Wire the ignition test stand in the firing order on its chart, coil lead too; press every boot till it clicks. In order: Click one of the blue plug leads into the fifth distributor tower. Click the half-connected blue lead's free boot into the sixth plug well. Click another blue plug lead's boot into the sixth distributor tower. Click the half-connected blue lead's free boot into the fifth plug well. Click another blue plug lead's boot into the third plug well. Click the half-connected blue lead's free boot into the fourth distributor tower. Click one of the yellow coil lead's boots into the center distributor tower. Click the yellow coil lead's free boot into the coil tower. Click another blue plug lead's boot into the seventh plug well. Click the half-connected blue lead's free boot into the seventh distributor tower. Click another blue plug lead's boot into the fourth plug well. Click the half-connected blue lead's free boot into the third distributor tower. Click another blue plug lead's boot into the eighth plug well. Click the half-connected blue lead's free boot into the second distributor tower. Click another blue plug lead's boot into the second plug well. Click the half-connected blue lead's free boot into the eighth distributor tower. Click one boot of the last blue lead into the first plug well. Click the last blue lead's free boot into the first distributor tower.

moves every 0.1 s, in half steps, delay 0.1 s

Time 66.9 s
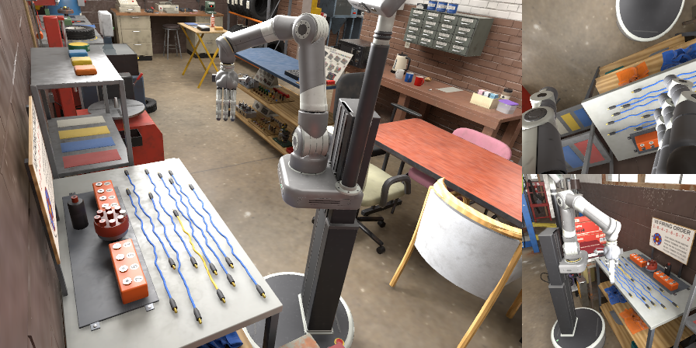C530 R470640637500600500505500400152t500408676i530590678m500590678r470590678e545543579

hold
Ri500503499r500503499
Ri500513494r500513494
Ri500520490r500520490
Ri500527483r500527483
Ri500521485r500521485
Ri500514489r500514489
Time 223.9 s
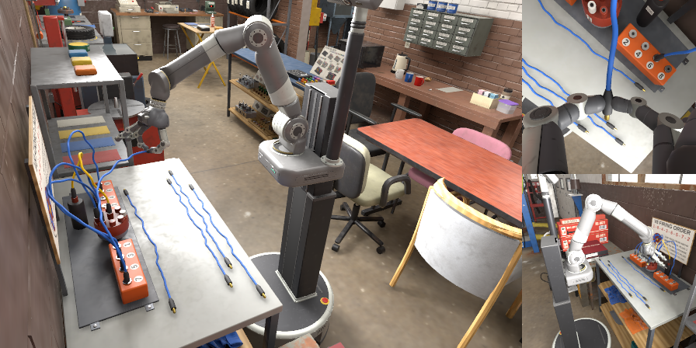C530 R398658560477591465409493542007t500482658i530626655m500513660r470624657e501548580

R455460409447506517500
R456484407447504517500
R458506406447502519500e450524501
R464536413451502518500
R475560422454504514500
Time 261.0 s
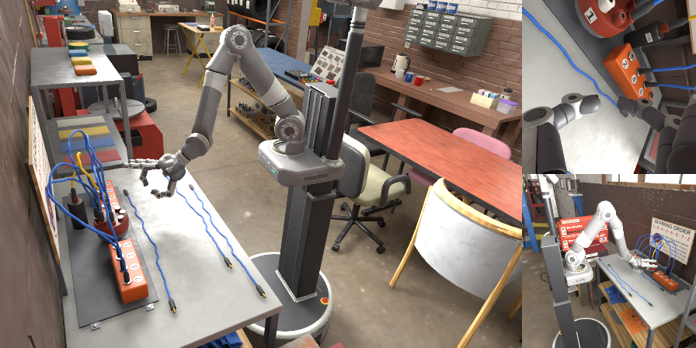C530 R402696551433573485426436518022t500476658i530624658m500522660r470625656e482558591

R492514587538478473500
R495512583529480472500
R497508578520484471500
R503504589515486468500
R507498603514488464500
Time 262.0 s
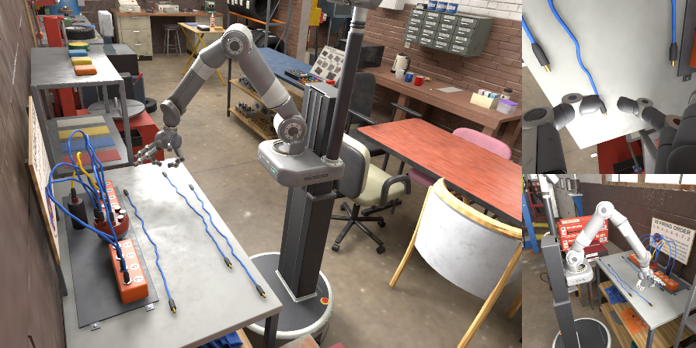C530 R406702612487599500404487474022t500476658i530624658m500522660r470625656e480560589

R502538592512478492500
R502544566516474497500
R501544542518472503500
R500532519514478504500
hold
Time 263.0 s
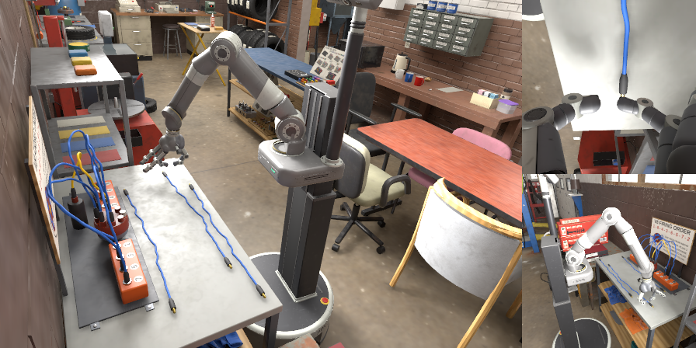C530 R405712625487599509413493451022t500476658i530624658m500522660r470625656e471567594

R470534478500490500500
R476534483500492500500
R488532489501494502500
R494526495
R497522499
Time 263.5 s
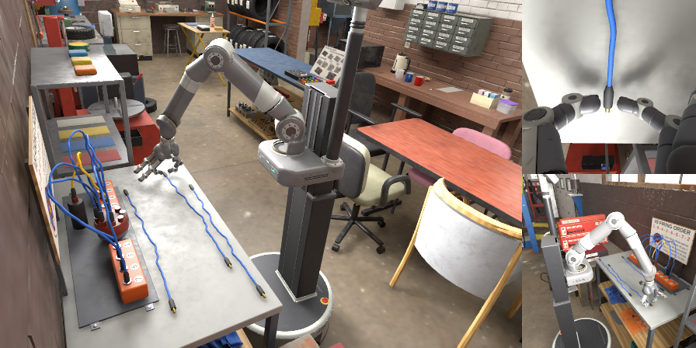C530 R400721621486599508416493446022t500476658i530624658m500522660r470625656e465574594

R500518500
R500512500
hold
R499502498t500500501
hold
Rt500502501i500501499m500499500
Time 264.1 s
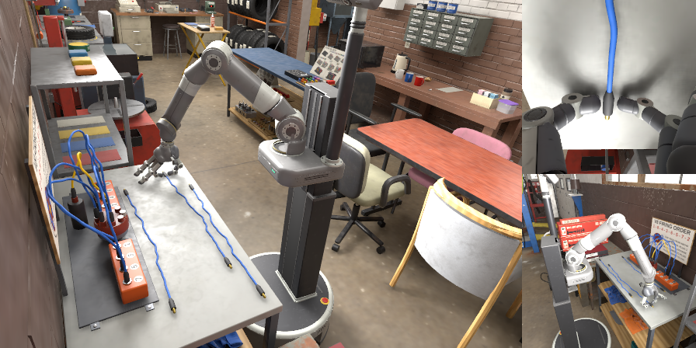C530 R400724621486599508416493446022t500477657i530624658m500522660r470625656e463575594

Rt500505501m500495500
hold
Rm500495500
Rt500503501m500495500
Rt500498500m500499499
Rt500504497i500499500m500490494r500495504
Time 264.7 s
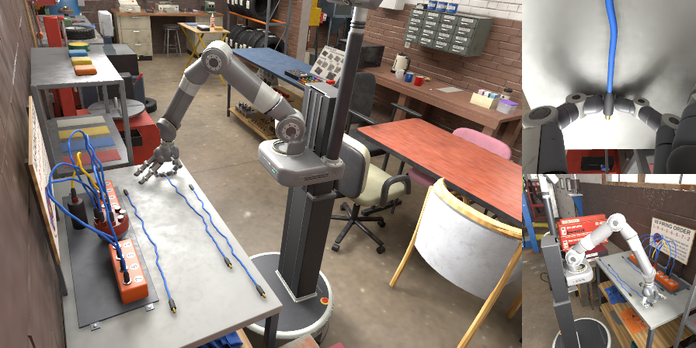C530 R400724621486599508416493446011t500481658i530623659m500516660r470625656e464575594

Rt500510494i500496503m500482489r500493506
Rt500513492i500493506m500478486r500493506
Rt500513493i500494505m500480488r500492506
R501500502t500514493i500495504m500479488r500492506
Ri500494504r500492506
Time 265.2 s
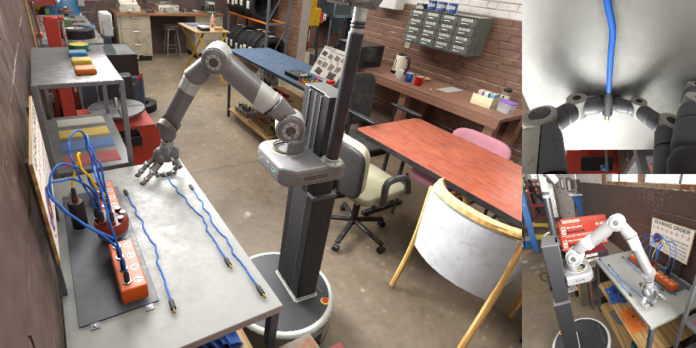C530 R400724621486599508416493446008t500482656i530615665m500513658r470616664e463576595

Rt500514493i500494504m500478488r500492505
Rm500478487r500492505
R500484500499502496500r500492505
R496458499494506494500i500497502r500492505
R484432488487516493500r500492504
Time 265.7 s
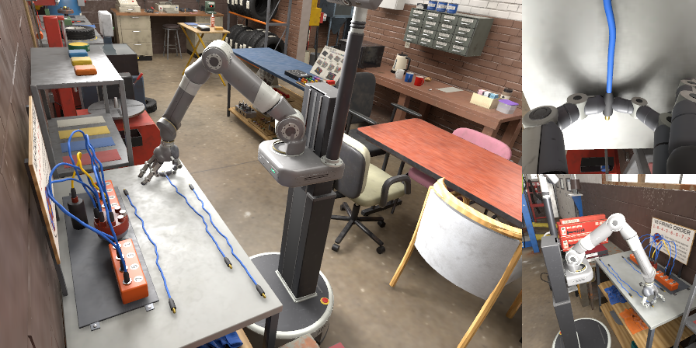C530 R399721621487599506416492447008t500483657i530606671m500514659r470604672e465573596

R472416477479524492500
R461422470468530491500
R456440466462536491500r500497501
R457456463456538493500
R459466463453536496500
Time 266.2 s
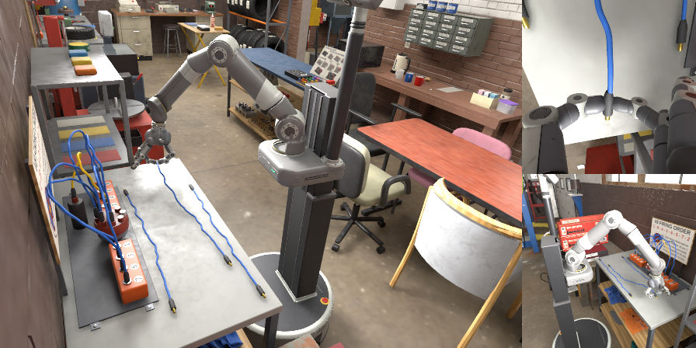C530 R390702613492598483404488474008t500483657i530604673m500514659r470596676e468571603

R460474466451534499500
R458480467452534500500
R458482465453534502500
R459484463451532505500
R457488463450532507500
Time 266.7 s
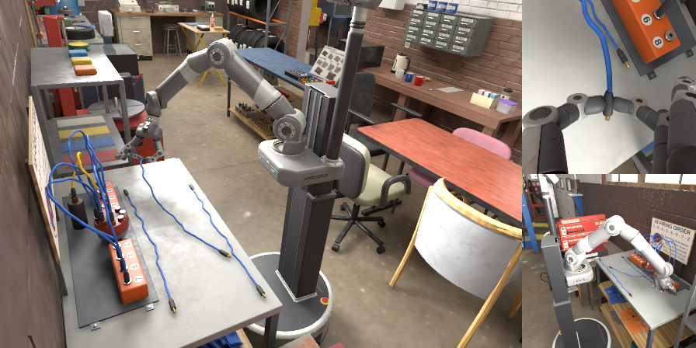C530 R379695602481583447402485512008t500483657i530604673m500514659r470595676e466578616

R454492460450534507500
R451492457451534509500
R449494451451532511500
R445496444452532513500
R436498438454534514500
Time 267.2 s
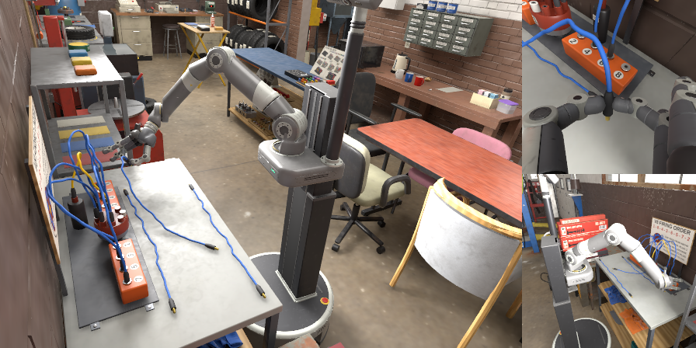C530 R365692590456551426412491546008t500483657i530604673m500514659r470595676e463589629

R434500437459532515500
R435502434465528515500
R443508445473524513500
R456512453480518510500
R467514462488514508500
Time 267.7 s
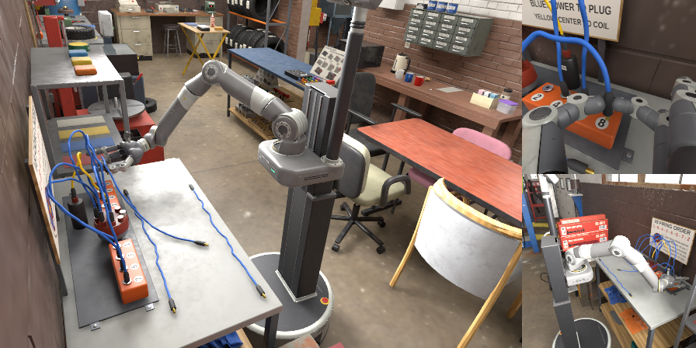C530 R347692573434520428426499568007t500483657i530604673m500514659r470595676e457605633

R474514470494510506500
R486512481497506503500
R495506491
hold
hold
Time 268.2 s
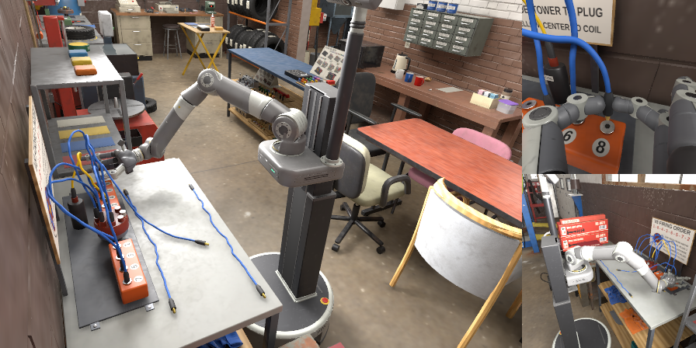C530 R342695568429514431430500572008t500483657i530604673m500514659r470595676e454610631

hold
hold
hold
hold
hold
hold
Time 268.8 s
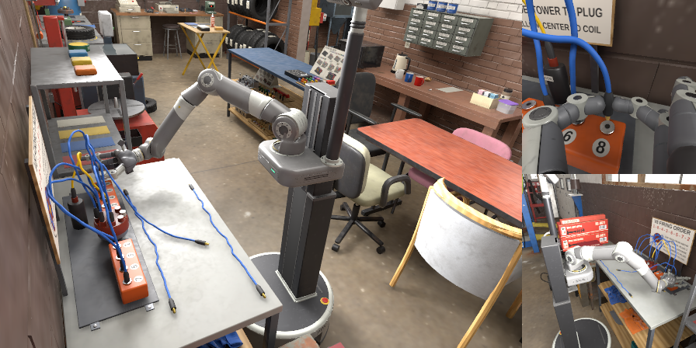C530 R342695568429514431431500572008t500483657i530604673m500514659r470595676e454610631

R501498502
hold
hold
hold
hold
R500500500
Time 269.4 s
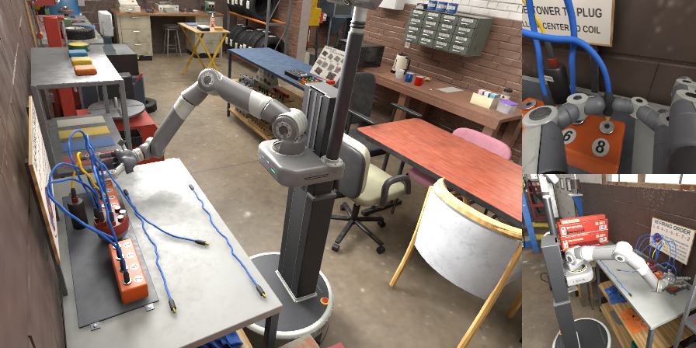C530 R343695568429514431431500572008t500483657i530604673m500514659r470595676e454610632

hold
hold
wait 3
R499500498
hold
hold
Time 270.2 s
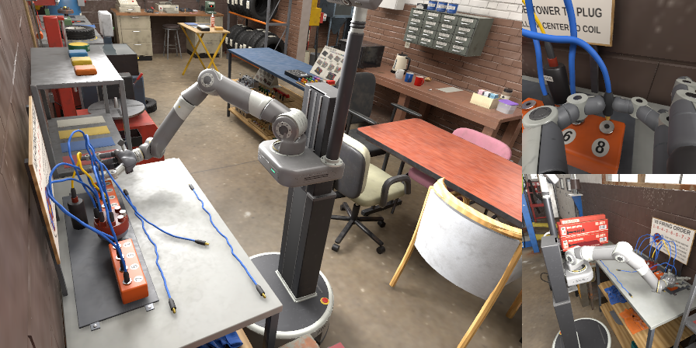C530 R342695568429514431431500572008t500483657i530604673m500514659r470595676e454610631

hold
hold
hold
hold
hold
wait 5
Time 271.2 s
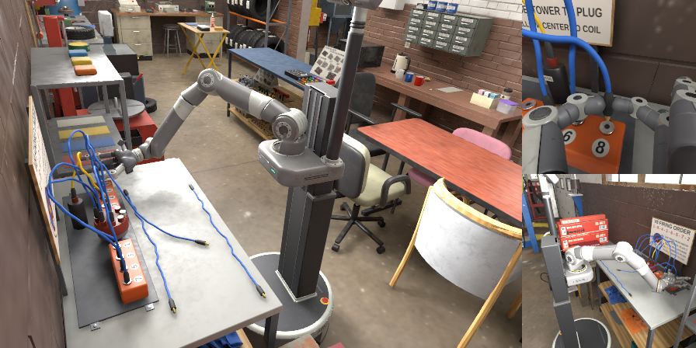C530 R342695568429514431431500572008t500483657i530604673m500514659r470595676e454610631

hold
hold
hold
hold
hold
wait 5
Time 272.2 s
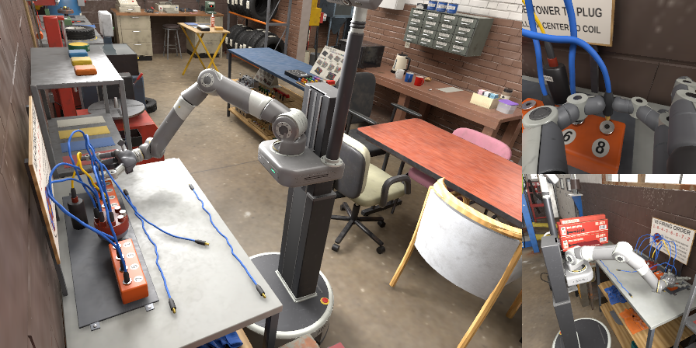C530 R342695568429514431431500572008t500483657i530604673m500514659r470595676e454610631

hold
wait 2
R503506501497502499500
R506512505495502497500
R504514505
R501514502
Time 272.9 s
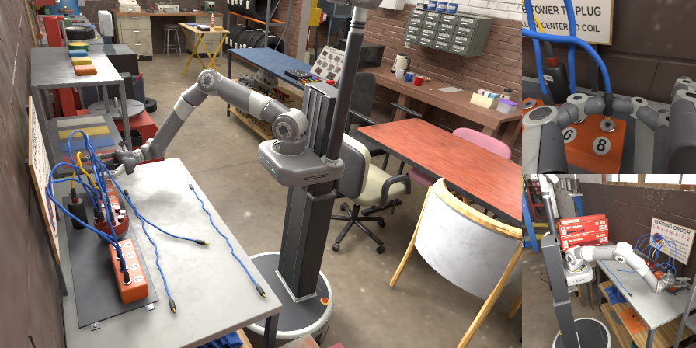C530 R343696569428513432431502573008t500483657i530604673m500514659r470595676e454612632

R499512498
R499508496
R497508499
R497510499
R500508500
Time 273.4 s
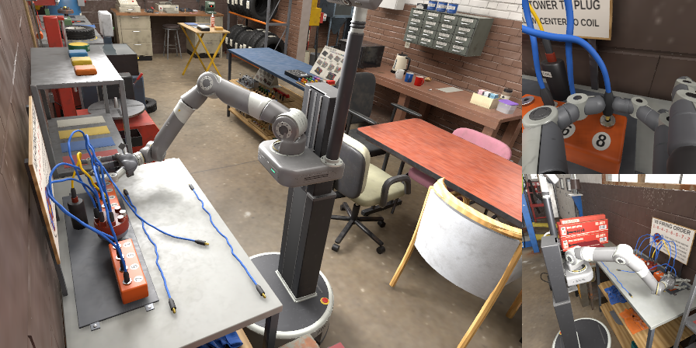C530 R342699569428513432431502572008t500483657i530604673m500514659r470595676e453614632

R502506499
R503506501
R503506501
R500506500
hold
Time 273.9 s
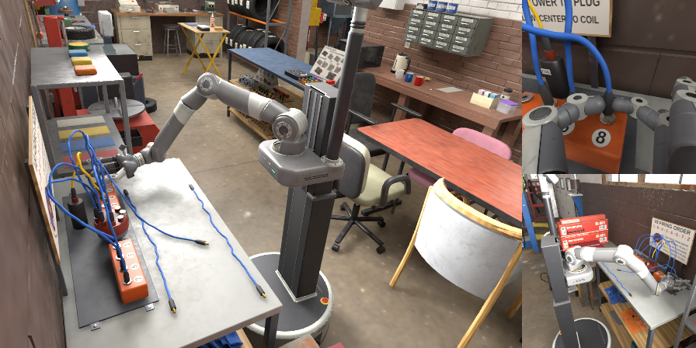C530 R343700569428513432431502573007t500483657i530604673m500514659r470595676e453615632

hold
hold
hold
R500510500
R499516498
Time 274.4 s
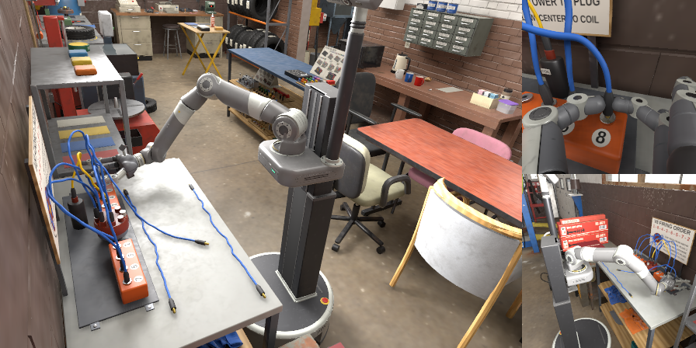C530 R343700569428513432431502573007t500483657i530604673m500514659r470595676e453615632

R499520498
R501522502
R501528502
R499530498
R500522500
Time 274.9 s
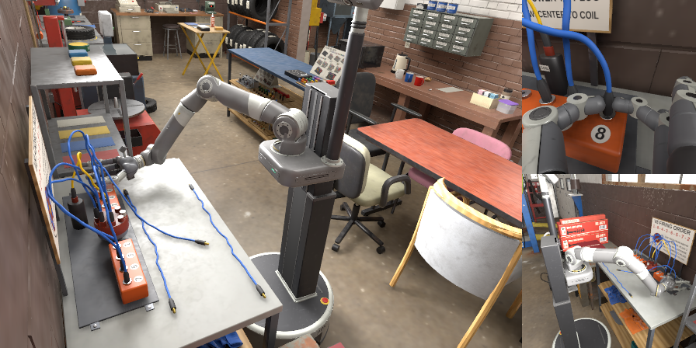C530 R343703569428513431431502572007t500483656i530605673m500514659r470595676e452618632

hold
R500514500
R501506502
R500506500
hold
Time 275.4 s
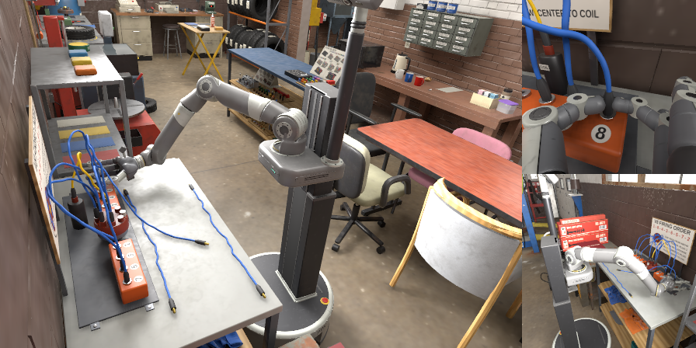C530 R343703569428514432431502573007t500483656i530605672m500514659r470595676e453617632

hold
R501502502t500507497i500502499m500488494
R501500504500502500500t500501500i500501500m500499500
R501500504t500499500m500501500
R504498505t500498499m500502499
R512496513501504497500t500496499m500503499
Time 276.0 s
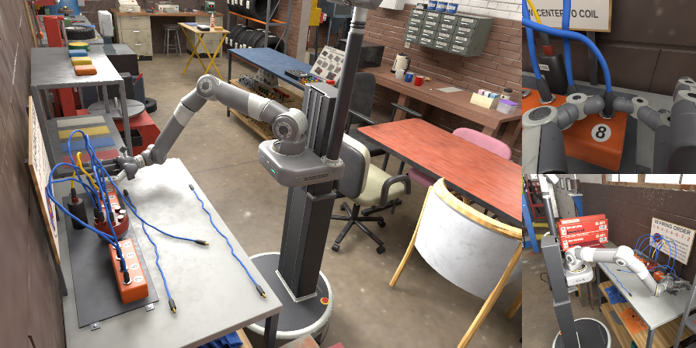C530 R343703569428514432432502573011t500481658i530605672m500516660r470595676e453616632

R526492521503508491500t500495500i500506496m500505500r500509496
R544484526505512482500t500497501i500512491r500517491
R562480524504516474500t500498501i500510493r500517490
R581478510504518465500i500514489r500516489
R591476495501520458500m500501500r500514489
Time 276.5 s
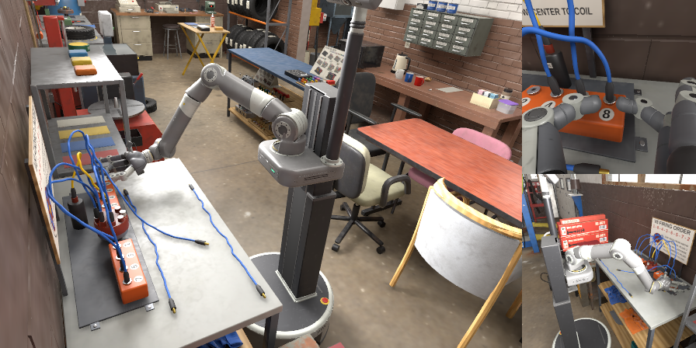C530 R355700575424528441442510580020t500477657i530611668m500520660r470611667e461595633

R593478481498522453500i500507494r500511492
R589480470495522449500i500505496r500507495
R582482462492520448500i500505496e554416458
R576484455490520449500e549434470
R570490451490520449500i500505495e543450478
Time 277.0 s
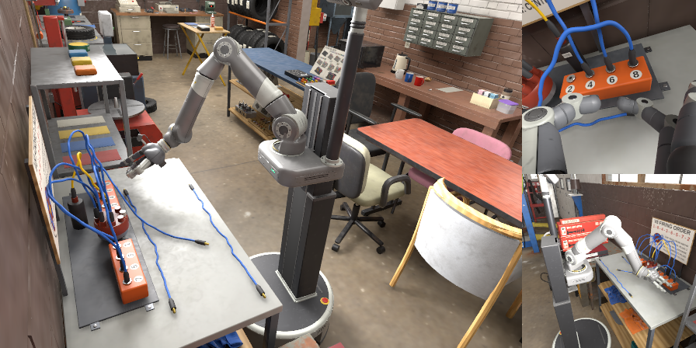C530 R379695569433558454470536588021t500476658i530621661m500521660r470624658e475570621

R568494443493518450500r500501499e534468494
R568500437497516451500i500503497
R570504436499512450500i500503497r500502498
R578506429505506450500i500503497
R584506427512502452500e486514502
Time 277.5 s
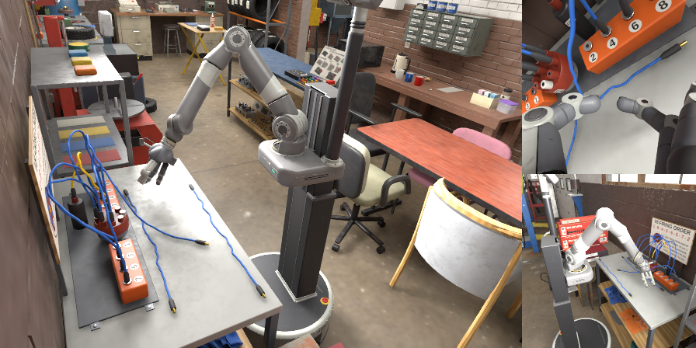C530 R399695553458581459505546588021t500476658i530620661m500521660r470623659e480566623

R592508421520498456500i500503497e477506465
R596508417525494461500i500503497e469506449
R593510422530492470500i500506495e472502425
R591512423533492477500e471506415
R592514421533494483500i500505496e466516418
